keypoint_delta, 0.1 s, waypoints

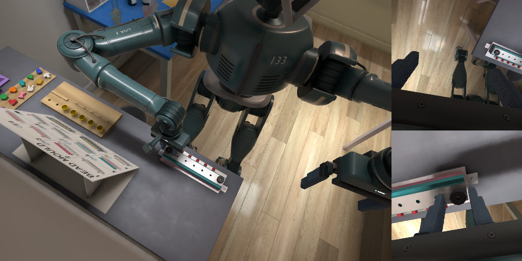R 0 699 317, 0 100 -1, -88 1 48, 35. L 337 414 108, 1 100 0, -94 1 35, 110. Base. Camera 773, 11 86 49, 99 -13 0

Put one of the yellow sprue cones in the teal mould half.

R439478525495500494503500506 L501500500498499500498501500 B500500500
